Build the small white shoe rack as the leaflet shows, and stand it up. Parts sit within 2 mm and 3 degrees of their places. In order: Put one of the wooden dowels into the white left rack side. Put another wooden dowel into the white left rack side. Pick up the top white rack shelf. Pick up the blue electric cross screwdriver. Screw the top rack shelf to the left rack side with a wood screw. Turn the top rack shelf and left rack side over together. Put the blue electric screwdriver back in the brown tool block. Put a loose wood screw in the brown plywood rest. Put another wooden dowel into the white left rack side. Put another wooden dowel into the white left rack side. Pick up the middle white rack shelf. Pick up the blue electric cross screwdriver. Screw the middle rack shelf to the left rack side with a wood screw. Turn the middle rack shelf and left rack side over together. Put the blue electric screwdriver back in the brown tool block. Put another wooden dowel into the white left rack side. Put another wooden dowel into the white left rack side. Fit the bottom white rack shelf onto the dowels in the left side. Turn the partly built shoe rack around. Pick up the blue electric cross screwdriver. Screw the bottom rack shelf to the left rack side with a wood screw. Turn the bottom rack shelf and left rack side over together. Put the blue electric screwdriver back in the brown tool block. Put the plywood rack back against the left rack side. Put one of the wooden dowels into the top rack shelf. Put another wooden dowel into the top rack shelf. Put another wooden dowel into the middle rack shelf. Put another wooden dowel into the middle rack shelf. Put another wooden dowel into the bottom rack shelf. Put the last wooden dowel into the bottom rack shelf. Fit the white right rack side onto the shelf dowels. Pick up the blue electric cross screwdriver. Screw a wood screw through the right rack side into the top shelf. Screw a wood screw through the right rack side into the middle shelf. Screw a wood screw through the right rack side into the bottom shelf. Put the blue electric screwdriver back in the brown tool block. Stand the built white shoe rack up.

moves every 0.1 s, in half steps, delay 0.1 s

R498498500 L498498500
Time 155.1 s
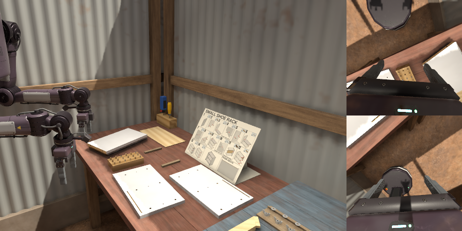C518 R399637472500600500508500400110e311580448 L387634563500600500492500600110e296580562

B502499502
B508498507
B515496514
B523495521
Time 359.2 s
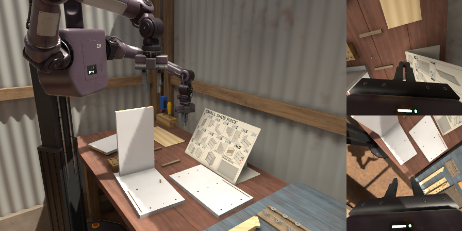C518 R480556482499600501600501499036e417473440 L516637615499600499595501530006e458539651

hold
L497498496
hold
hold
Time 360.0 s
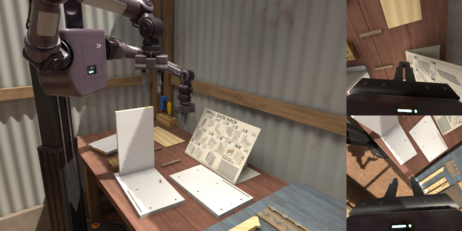C518 R480557482498600501600502499036e418473440 L516637614499600499595501530006e458539651

R498534498e505536503 L498534498e504538497
R498530498e505532503 L498528498e504534497
R498516498e505518503 L498514498e504520497
hold
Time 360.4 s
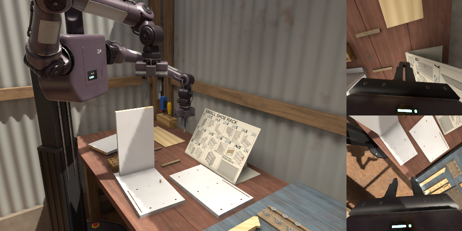C518 R480564482498600501600502499036e417480440 L516644614499600499595501530006e458546651

hold
hold
hold
L498484500500514500500
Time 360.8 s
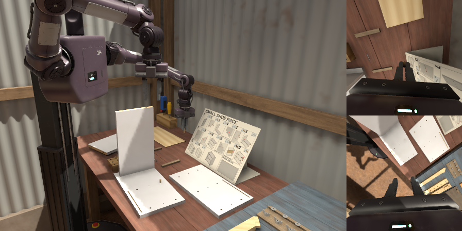C518 R480563482499600501600501499036e417480440 L516644614499600499595501530006e458546651

L498466500500530498500
L498448498502542498500
L496438499502552500500
L498430498500558500500
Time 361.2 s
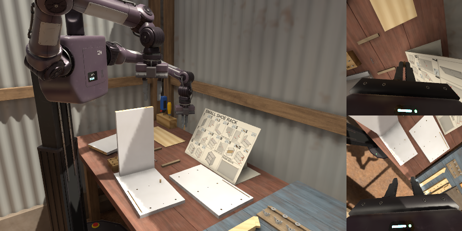C518 R480564482498600501600502499036e418480440 L516638614500600500599500510006e457543652

L497426496500562500500
L492426489500566500500e502476502
L488428484500566500500e504466501
L482436470500564500500e510456499
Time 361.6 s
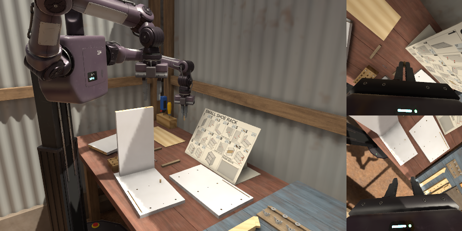C518 R480564482498600501600502499036e418480440 L515622613500600500593499464006e456538654

Re505500505 L474446457500564500500e513454492
Re505500505 L469460448500566500500e516464488
L465474440500566500500e518478485
L463486434500564502500e524476483
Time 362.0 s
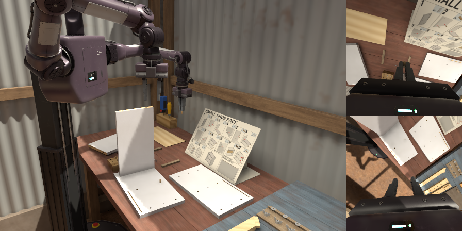C518 R480564481498600501600502499036e417480440 L510610603500600500559499419006e458528653

R496500499 L460494433500564500500e527468476
L462498433500564500500e529464474
L460498433500564500500e532460465
L460498433500566500500e532466465
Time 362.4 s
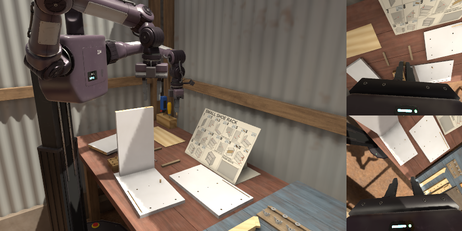C518 R480564482498600501600502499036e418479440 L503609591500600500520500402006e462523649

L460498433498566500500e531476463
L460498433498564500500
L462498433500564500500
L460498433500564500500
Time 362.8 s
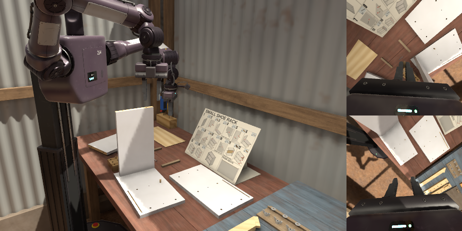C518 R480564481498600501600502499036e417480440 L494609574500600500464500407006e471516638

L460498433500564500500
L461500437500564500500e533484445
L463498436498558500500e529482444
L462498433498546500500
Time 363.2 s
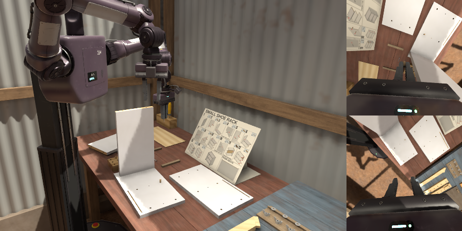C518 R480564481498600501600502499036e417480440 L487609562500600500428500430006e476514630

L457498425500534500500
L447498408500518500500
L439498391
L434500386
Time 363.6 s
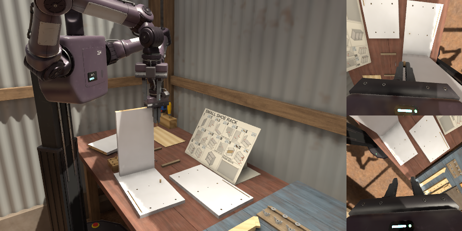C518 R480564481498600501600502499036e417480440 L476609542500600500412500452006e485512606

L434504386e510504369
L439524391
L444548405
L461582435
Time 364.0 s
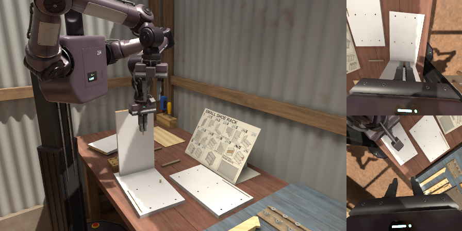C518 R479564481499600501600502498036e417480440 L462613517500600500412500452006e485516577

L477610463
L492624487e497586464
L500628502
L501620508
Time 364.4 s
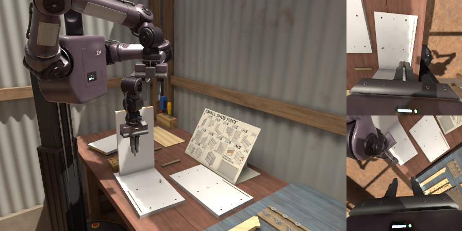C518 R479564481499600501600501498036e417479440 L458633509499600500413500452006e484529568

L501606506
L501586504
L499566504
L499548504
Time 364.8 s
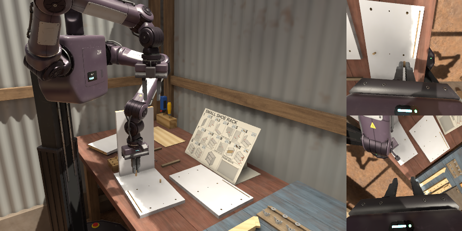C518 R480564481499600501600501499036e417479440 L458657509500600500413500452006e482544564

L501536506
L501528504
L500524502e494524501
L498512502
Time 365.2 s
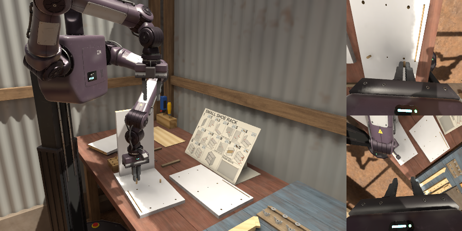C518 R480564481499600501600502499036e417479440 L458666510500600500413500452006e480549563

hold
L498498502
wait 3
L499500504
L499498506
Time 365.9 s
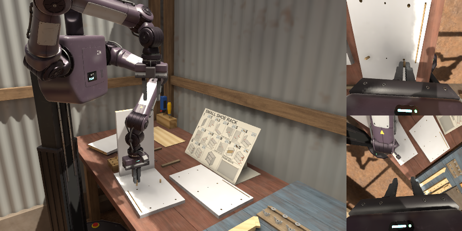C518 R480564481499600501600502499036e417480440 L458668510500600500413500451006e480552564

hold
L500498502
hold
hold
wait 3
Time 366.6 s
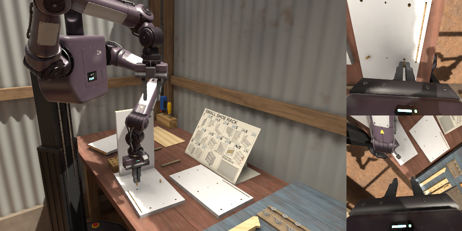C518 R480564481498600501600502499036e417480440 L458667510500600500413500451006e480551564

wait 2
L498510502
L498520502
L498522502
L500518502e495524505
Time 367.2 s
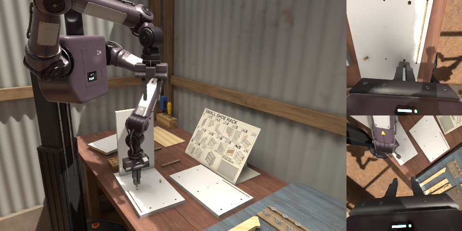C518 R480564481498600501600502499036e417480440 L458671510500600500413500451006e479554563

L498518502e495524511
L499516504e495522507
L498508502e497514505
hold
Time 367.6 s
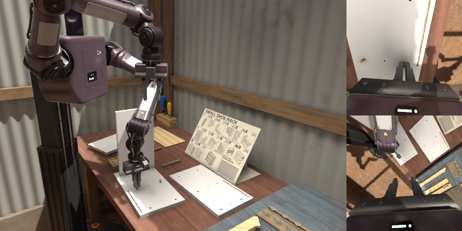C518 R479564481499600501600501499036e417480440 L458674510500600500413500452006e478558565

L500502502
hold
L500504502
L500510502
L500516502
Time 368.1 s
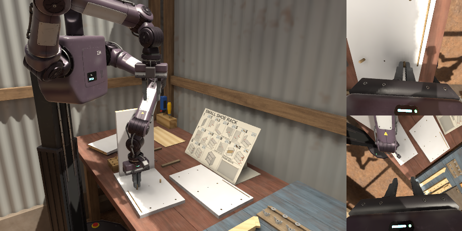C518 R479564481499600501600501499036e417480440 L458674510500600500413500452006e478558565

L500520502
L500524502
hold
hold
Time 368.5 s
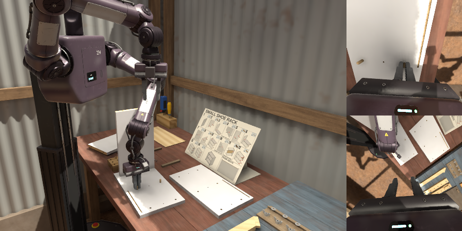C518 R479564481499600501600501499036e418480440 L458676510500600500412500452006e477559565

hold
hold
L500508502
L498500502500500500514
L498498502
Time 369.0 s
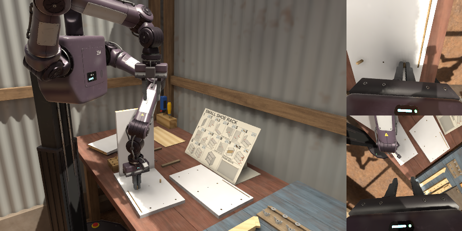C518 R479564481498600501600502498036e417480440 L458676510500600500412500452006e477560565

hold
hold
L498494502
L499472504
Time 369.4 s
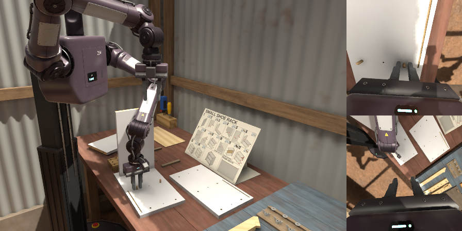C518 R480564481498600501600502499036e417480440 L458676510500600500412500452020e477559565

L503446504
L511428509
L523424519
L551438545
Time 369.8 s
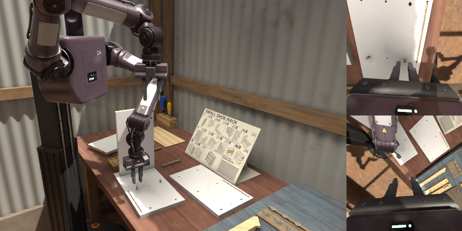C518 R480564481498600501600502499036e417480440 L460664511500600500412500452020e482550570

L574458570
L586468583
L586464581
L576440570e510442575
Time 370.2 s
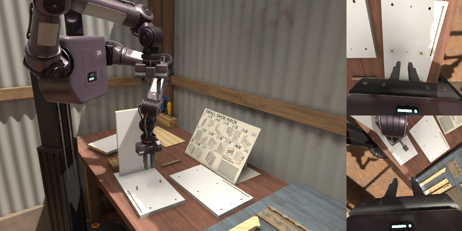C518 R480564481498600501600502499036e417480440 L476654526500600500412500452020e488540588

L563416558e505430566
L544396542
L531386532
L526380525
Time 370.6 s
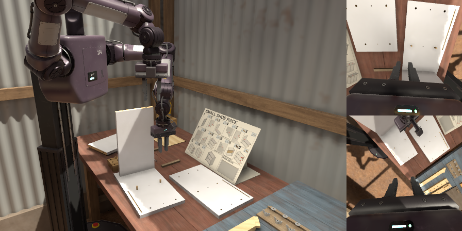C518 R480564481498600501600502499036e417480440 L489635537500600499412499452020e487525602

L521378521
L519378520
L519378520e475430526
L519378520e468414517
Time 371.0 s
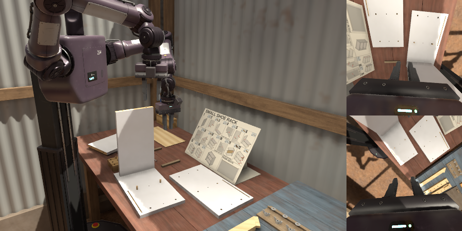C518 R480564481498600501600502499036e417480440 L494608542500600499412500452020e483510612

L516384516e461408509
L509428509e474440500
L501476504
hold
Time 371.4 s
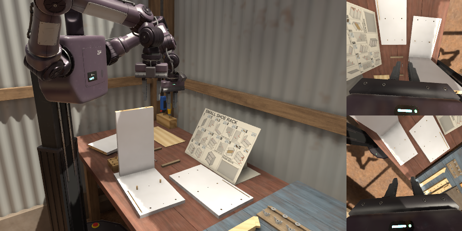C518 R479563481499600501600501499036e417480440 L497589545500600499412500452020e477497614

L500502500
hold
hold
hold
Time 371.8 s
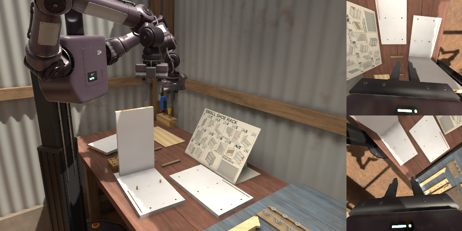C518 R480564481498600501600502499036e417480440 L498589545499600500412499452020e477497613

L496498499
hold
hold
hold
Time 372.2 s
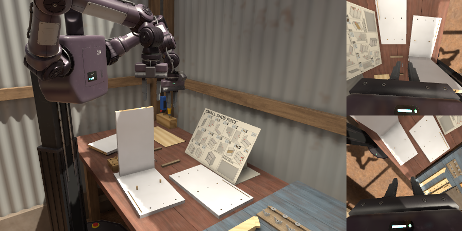C518 R480564481498600501600502499036e417480440 L497589545500600500412500452020e477497613

hold
B500500502
B499499506
B498499513
B497498521
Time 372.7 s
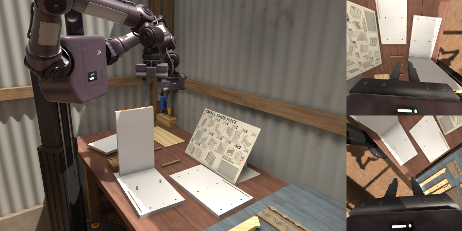C518 R480564482498600501600502500036e419480441 L497589546500600500413500451020e475497615

B496497529
B495497536
B494496542
B493495547
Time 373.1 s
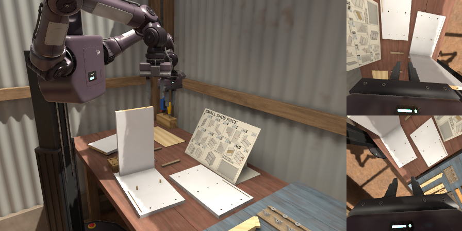C518 R483564490498600501600502508036e424480443 L495589554500600500417500444020e468497621

B492495553
B492495559
B491494564
B490493569
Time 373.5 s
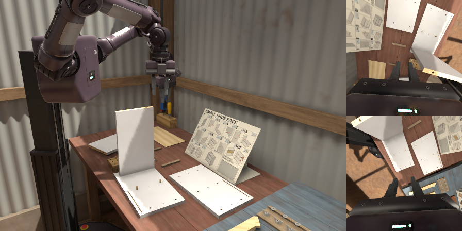C518 R486564505498600500597502523036e436480450 L487589571500600500427500431020e451497632

B490492572
B490492575
B489492578
B489492581
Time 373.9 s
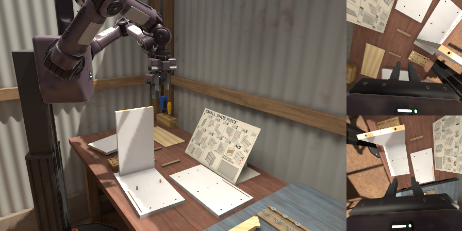C518 R487564530498600500588502547036e453479465 L471589594500600500446500416020e417497645

B489492582
B488492583
B488492583
B489492582
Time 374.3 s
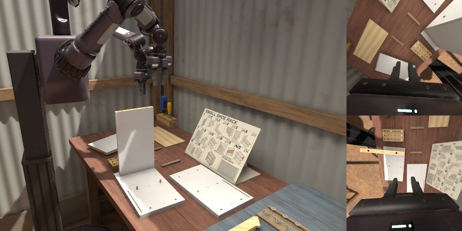C518 R482564551498600499576502565036e462480479 L453589610500600500466499406020e392497648

B489492581
B489492580
B489492577
B490492574
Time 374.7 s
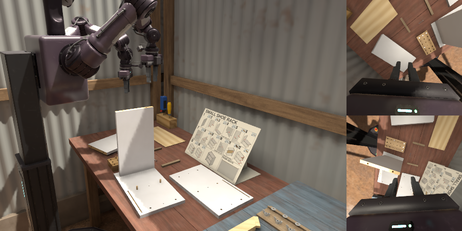C518 R471564573498600499557502582036e470480498 L428589623500600499491499400020e360497645

B490493570
B491494567
B491494562
B492494557
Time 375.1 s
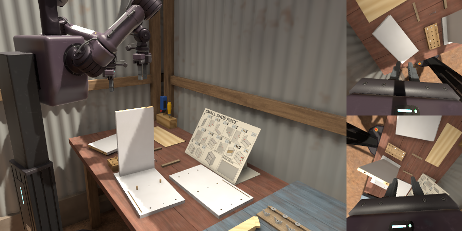C518 R457564589499600499538502592036e473480517 L405589629500600500513500401020e334497636

B493495551
B494496545
B494496539
B495497532
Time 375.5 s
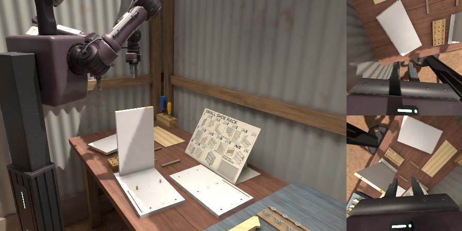C518 R444564600499600499521502598036e472480532 L385589630500600500530500405020e313497623

B496498525
B497498518
B499499511
hold
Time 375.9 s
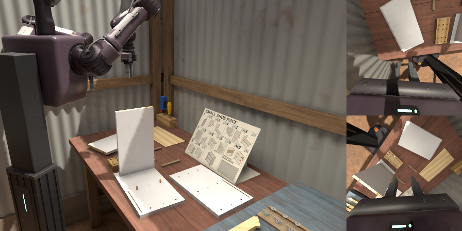C518 R438564604499600499515502599036e471480537 L377589630500600500536500407020e307497618

hold
hold
hold
hold
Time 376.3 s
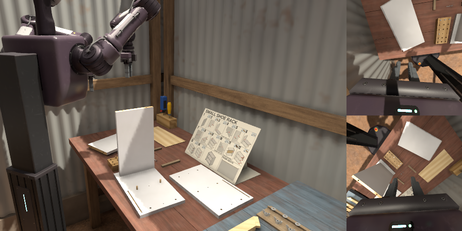C518 R438564604499600498514502599036e471480537 L377589630500600499537499407020e307497619

R485532496504488501529 L497522496500490498540
R473568498506478503500 L495550497497480494540
R466594501509474505500 L495568495495476493540
R460606502509472505500e511540539 L495576497495476493540
